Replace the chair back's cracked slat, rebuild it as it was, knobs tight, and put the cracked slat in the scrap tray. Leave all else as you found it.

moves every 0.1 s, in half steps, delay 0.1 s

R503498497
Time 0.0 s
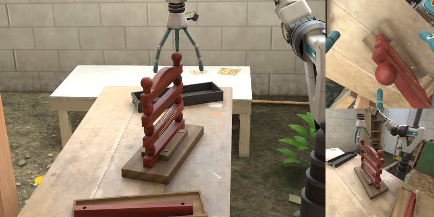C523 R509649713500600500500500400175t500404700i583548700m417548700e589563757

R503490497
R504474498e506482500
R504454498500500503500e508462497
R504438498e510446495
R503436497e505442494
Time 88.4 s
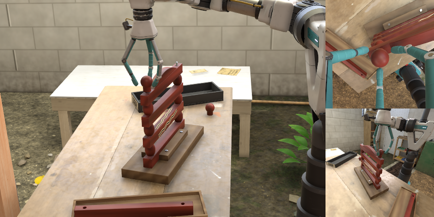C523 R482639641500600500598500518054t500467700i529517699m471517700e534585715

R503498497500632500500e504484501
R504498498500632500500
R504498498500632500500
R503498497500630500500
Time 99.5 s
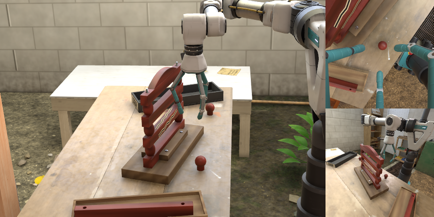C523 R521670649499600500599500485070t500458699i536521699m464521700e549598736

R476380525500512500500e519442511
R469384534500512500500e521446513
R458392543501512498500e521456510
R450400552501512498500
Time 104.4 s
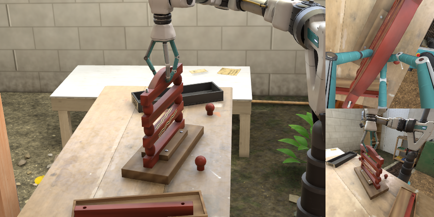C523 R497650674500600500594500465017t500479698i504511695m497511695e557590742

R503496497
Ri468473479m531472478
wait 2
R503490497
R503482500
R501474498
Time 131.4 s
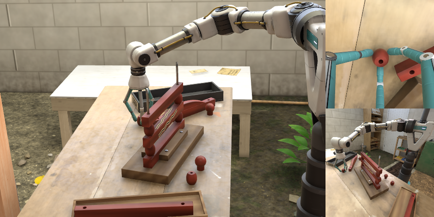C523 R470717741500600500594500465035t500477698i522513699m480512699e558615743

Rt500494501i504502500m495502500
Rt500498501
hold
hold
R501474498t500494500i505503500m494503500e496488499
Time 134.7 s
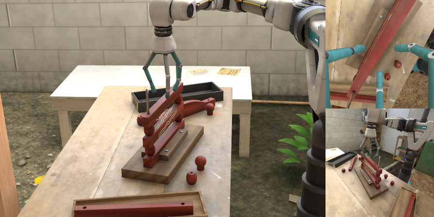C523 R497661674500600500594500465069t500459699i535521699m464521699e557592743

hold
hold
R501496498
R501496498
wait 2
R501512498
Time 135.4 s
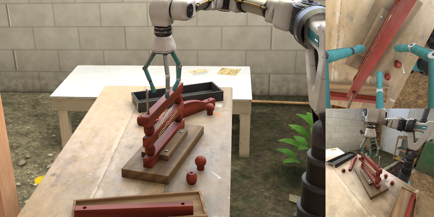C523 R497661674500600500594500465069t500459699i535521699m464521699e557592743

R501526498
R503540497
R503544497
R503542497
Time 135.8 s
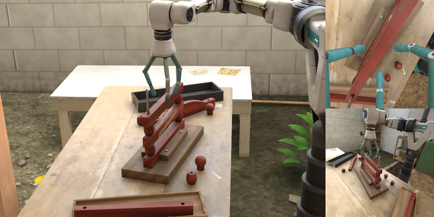C523 R497665674500600500594500465069t500459699i535521699m464521699e557594743

R504534498
hold
R503506497
R501500498
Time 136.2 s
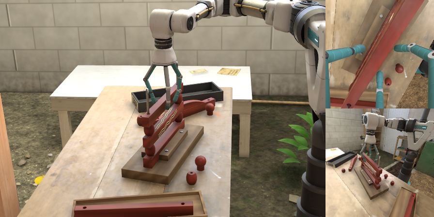C523 R497671674500600500594500465069t500459699i535521699m464521699e557597743

R501498498t500502500i498499500m502499500
Rt500508500i493496500m507496500
Rt500512500i490494500m510494500
Rt500512500i490494500m510494500
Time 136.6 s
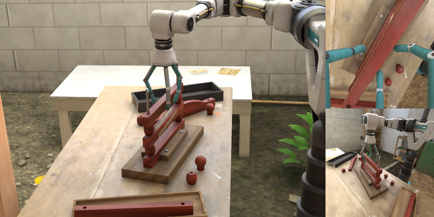C523 R497672674500600500594500465067t500460699i534520699m465520699e557597743

Rt500512500i490494500m510494500
Rt500511500i490494500m510494500
Rt500501500i499499500m501499500
Rt500513495i484490494m516490494
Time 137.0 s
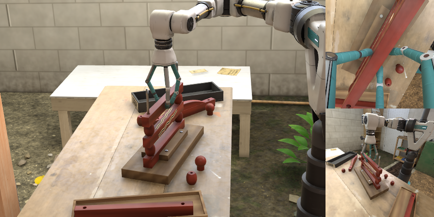C523 R497671674500600500594500465037t500476699i522513699m478513700e557597743

Rt500528488i468480484m533479484
Rt500539483i458473476m543473476
Rt500537484i467475480m534475479
Rt500540484i470474482m530473481
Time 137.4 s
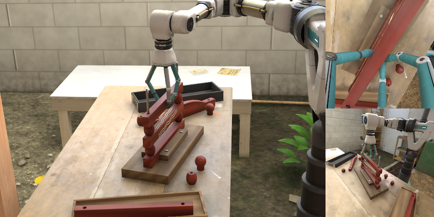C523 R497672674500600500594500465018t500478698i505511694m495511695e557597743

Ri471473482
hold
Ri470474480m531473479
hold
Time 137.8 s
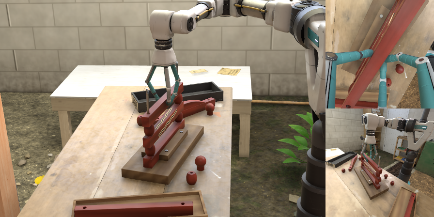C523 R497672674500600500594500465017t500479698i504511695m496511695e557597743

hold
R501488498
R501480498
R501470498
R503466497
R503460497
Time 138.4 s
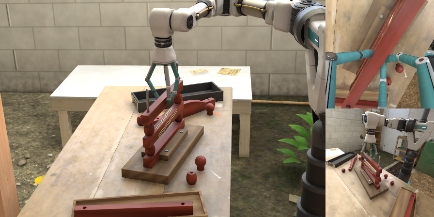C523 R497670674500600500594500465017t500479698i504511695m496511695e557596743

R503460497
R503460497
R503462497e501480498
R501462498
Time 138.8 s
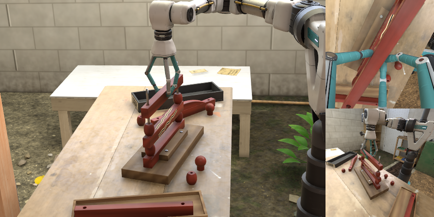C523 R497663674500600500594500465017t500479698i504511695m496511695e557594743

R501462498
R501462498
R501462498
R503462497
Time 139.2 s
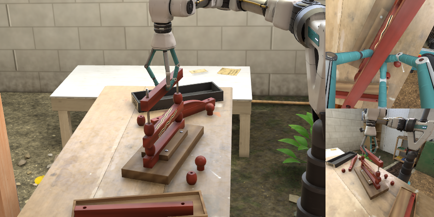C523 R497657674500600500594500465017t500479698i504511695m496511695e557591743

R503464497
R503474497
hold
hold
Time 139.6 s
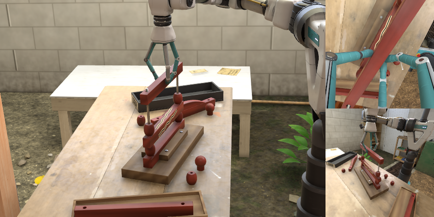C523 R497652674500600500594500465017t500479698i504511695m496511695e557589742

hold
R503490500
R503484500
R501476498
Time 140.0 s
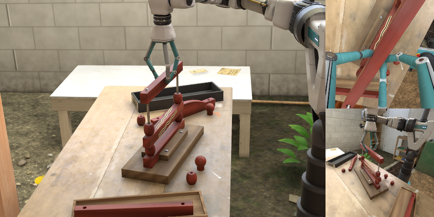C523 R497651674500600500594500465017t500479698i504511695m496511695e557589742

R503470497
R503466497
R503468497
hold
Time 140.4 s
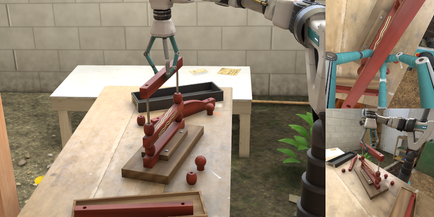C523 R497647674500600500594500465017t500479698i504511695m496511695e557587742

R503488497
hold
hold
hold
R501490498
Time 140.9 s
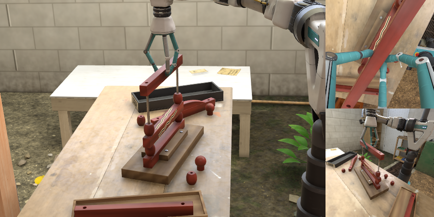C523 R497644674500600500594500465017t500479698i504511695m496511695e557586742

R501484498
R503476497
R503472497
R503470497
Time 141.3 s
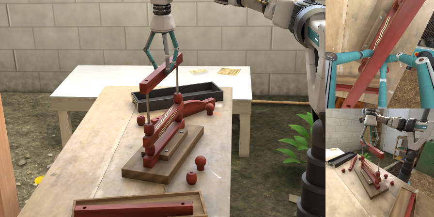C523 R497643675500600500594500465017t500479698i504511695m496511695e557586742

R503470497
hold
R503488497
hold
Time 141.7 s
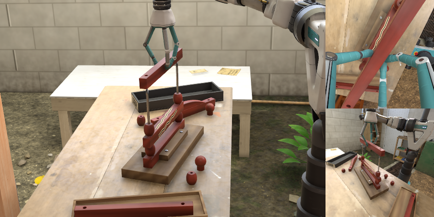C523 R497638674500600500594500465017t500479698i504511695m496511695e557584741

hold
R510478506
R523462519500498500500e527488518
R546462547499496502500e554496538
R570478573500494500500e583510557
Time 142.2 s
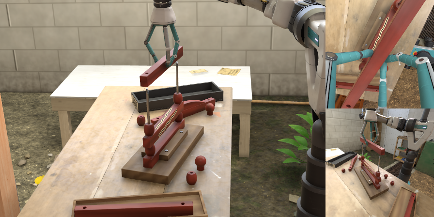C523 R498636676500600500594500465017t500479698i504511695m496511695e558583742

R585492591500494500500e608520568
R591502596500494500500
R593510595500494500500
R591518594501492498500
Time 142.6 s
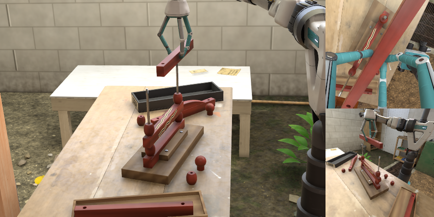C523 R511634691499600499595501468017t500479698i504511695m496511695e575585752

R591530591501492498500
R585542588501492498500
R580556584501494498500
R576570578501494498500
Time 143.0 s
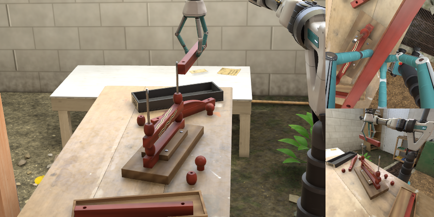C523 R525638705499600499596501472017t500479698i504511695m496511695e597593761

R569584570501494498500
R561596560500492500500
R555602555500492500500
R552606553500494500500
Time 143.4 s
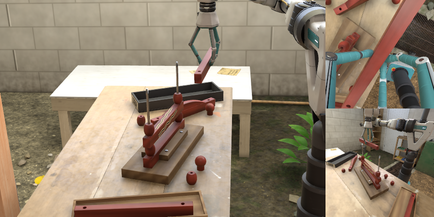C523 R539654721500600499597500477017t500479698i504511695m496511695e618601763

R551608551502494501500
R549608550502494501500e583510486
R549610550502494501500e574506484
R546610547502494501500e563502485
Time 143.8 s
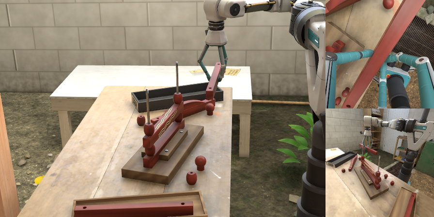C523 R548674731500600499598500481017t500479698i504511695m496511695e635603761

R540618539500494500500e540498490
R531620529e520496496
R517620514502498501500e490498502
R509616505e472496508
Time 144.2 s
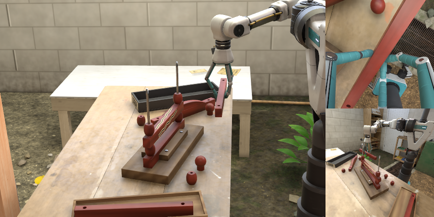C523 R554692738500600499599500484017t500479698i504511695m496511695e642603759

R504596498e467502508
R503572497
R501546498
R503532500t500530489i476480486m524480486
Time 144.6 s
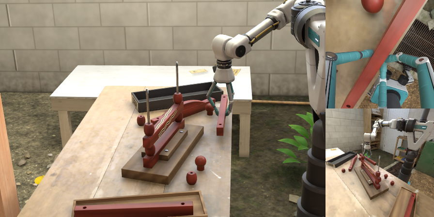C523 R555714739500600499599500484017t500479698i504511695m496511695e637603761

R501516498t500510497i492493496m508493496
Rt500499500i501500500m499500500
Rt500499500i501500500m499500500
Rt500498500i501500500m499500500
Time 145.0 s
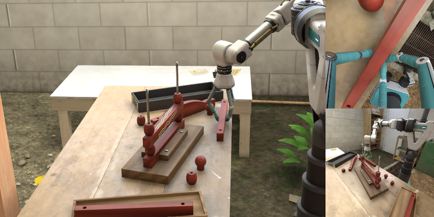C523 R556718739500600500599500484020t500478698i505512695m495512695e634603761

Rt500499500i502500500m499500500
Rt500495500i508503501m492503501
Rt500486501i521506503m478506503
Ri521505503m479505503
Rt500494501i515503503m486503502
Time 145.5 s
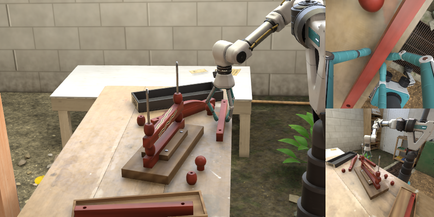C523 R555718739500600500599500484036t500469698i515516697m485515697e634603761

Rt500501500i506500501m495500501
Rm497500501
hold
Ri501500500m499500500
hold
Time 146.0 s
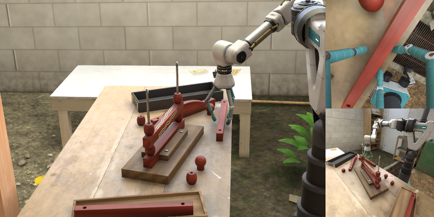C523 R555718739500600500599500484058t500464699i530518699m470518699e634603761

hold
R503474497t500502500i498498500m503498499
R503446497t500508499i489494498m511493498
R498412493500502500500t500502500i497498500m503498500e533498492
R492392485500504500500t500499501i503502501m497502501e531504492
R482380472t500496501e515508495
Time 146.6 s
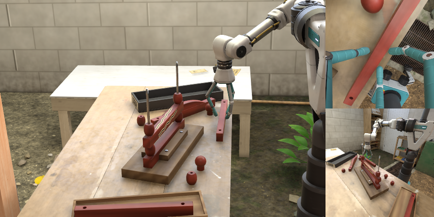C523 R555711739499600500599500484043t500469698i523514698m477513698e638602760

R473378458500504500500e494508500
R466380450501504498500
R463384445500504497500
R462386443500504497500
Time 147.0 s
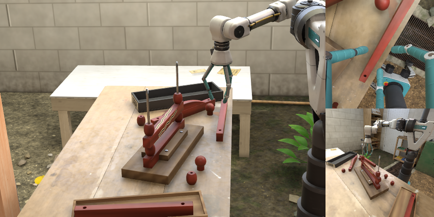C523 R552692734499600500598501481055t500466700i529517700m471517699e638603760

R460384442498504499500
R462384443500504500500
R462384443500504500500
R461384443500504500500
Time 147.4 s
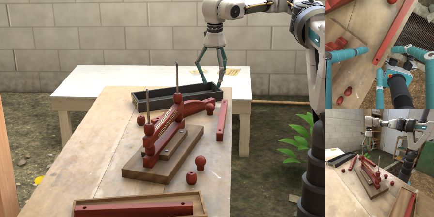C523 R545672725500600500598500479056t500465700i530517700m471517699e627602762

R460388439500504500500
R452404430498506499500
R442422417
R432448405500504500500
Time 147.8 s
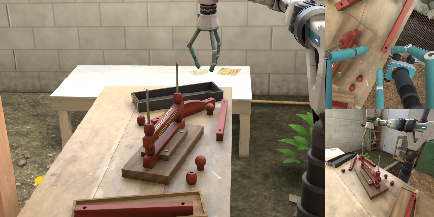C523 R537652715499600500597501476056t500465700i530517700m471517699e610598763

R427464395500504500500e376458470
R426476392500506500500e379454463
R426478392
R426482392500504500500
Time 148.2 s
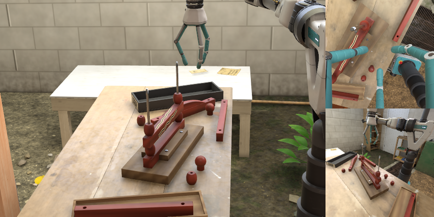C523 R523643696500600500596500473056t500465700i530517700m471517699e586590758

R423480393499504502500
R423480393499504502500
R426480392499504502500e401472428
R426480392500504500500e407470424
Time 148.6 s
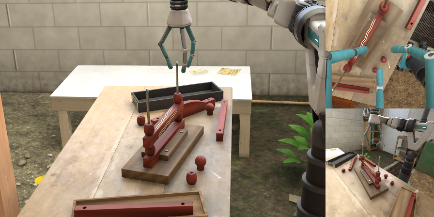C523 R509639677500600500596500471056t500465700i530517700m471517699e565584747

R423478393500504503500
R423480393500504503500
R425482394500504503500
R431488399499506502500
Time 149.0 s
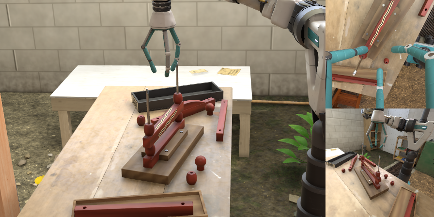C523 R495636658500600500595500468056t500465700i530517700m471517699e547579731

R439498411e443494419
R458516438499504502500e463504448
R479528466e481512476
R495526488e492510494
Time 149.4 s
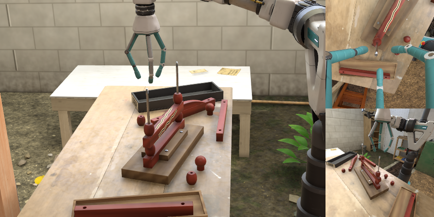C523 R485636643501600500594499466056t500465700i530517700m471517699e536577716

Re499506502
hold
hold
hold
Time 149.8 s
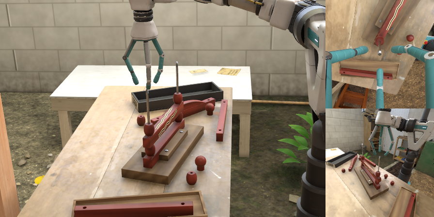C523 R483640641500600500594500465056t500465700i530517700m471517699e535578715

R503520497
R503548497
R501586498
R500606497
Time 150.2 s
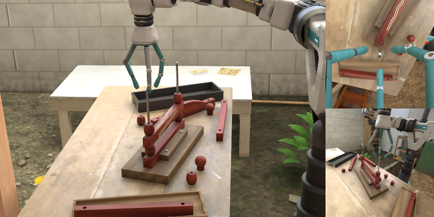C523 R483645641500600500594500465056t500465700i530517700m471517699e535580716

R501620498e495560509
R503622497e496558507
R503608497e498554506
R504592498e499544504
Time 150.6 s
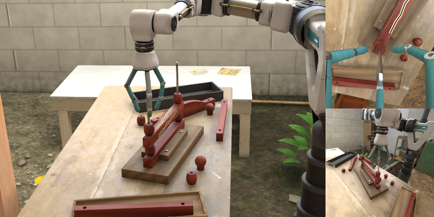C523 R482664641500600500594500465056t500465700i530517700m471517699e534590717

R501570498e499536502
R501554498
R503534497
hold
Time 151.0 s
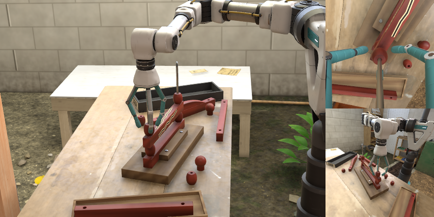C523 R483679641500600500594500465056t500465700i530517700m471517699e534597717

hold
Rt500503500i498498500m502498500
Rt500508500i493496500m507496500
Rt500512500i489494500m510494500
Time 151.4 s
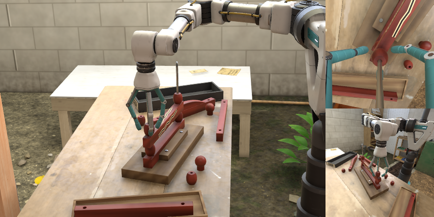C523 R483680641500600500594500465055t500466700i529517700m471517699e534598717

Rt500512500i489494500m510494500
Rt500507500i494497500m506497500
Rt500509497i488493496m512493496
Rt500519492i475485489m525486489
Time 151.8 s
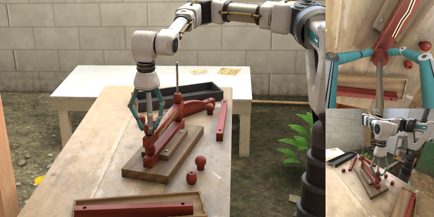C523 R483680641500600500594500465033t500478700i520512700m480512700e534598717

Rt500528488i465479482m535480483
Ri465478482
Ri464478482m535480483
Rt500528490i464477482m536479483
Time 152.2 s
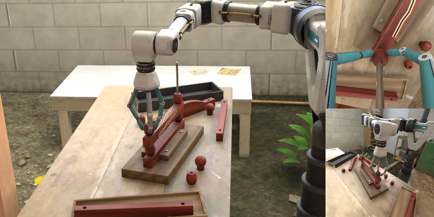C523 R483680641500600500594500465029t500480698i518512699m482510699e534598717

Ri463476481m537479482
Rt500529489i462476480m538479481
Rt500530489i461475480m538478481
R503492500t500531488i460474479m540478480
R503474500t500532488i459474478m541477479
R501448498t500532487i459473477m541477478
R503420497t500533486i458473476m542476477
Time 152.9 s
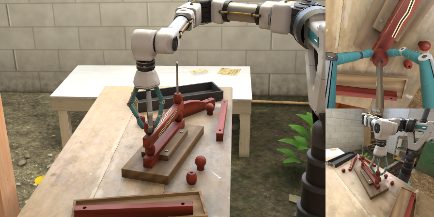C523 R483678641500600500594500465029t500480698i518512699m482510699e534597717

R503402497t500534486i457472475m543476476
R504392498i456471475m544475476e504450498
R503390500t500535486i455471474e505444497
R503390497m545475475
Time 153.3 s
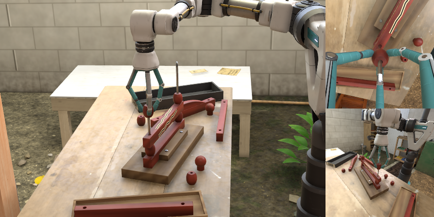C523 R483661641500600500594500465028t500480698i518511699m483510698e534591717

R503390497
R503392497501500498500
R504394498
R513406490e506454490
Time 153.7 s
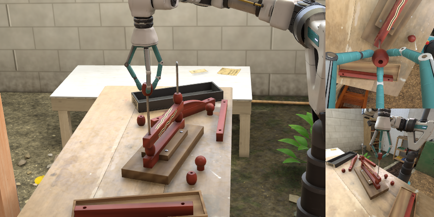C523 R483645641500600500594500465028t500480698i518511699m483511698e535581716

R527426481
R551472465
R573522452i455470473
R581564445
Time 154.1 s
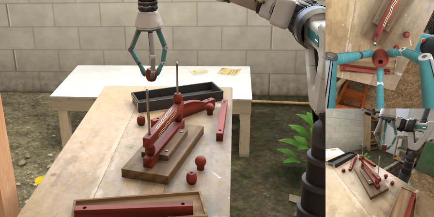C523 R488632637500600500594500465028t500480698i518511699m483511698e536574714

R580586447e493528502
R575596449e490536499
R571600450e487542497
R570602452e484546491
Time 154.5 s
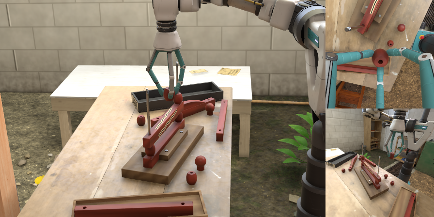C523 R502648628500600500594500465028t500480698i519511699m483511698e534578713

R566602454
R566606457
R563606457
R563606457
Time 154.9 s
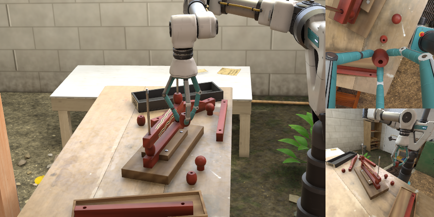C523 R513666620500600501594500465028t500480698i519511699m483511698e531586710

R563606457
R563608457
R563608457e484568463
R562606458e487568460
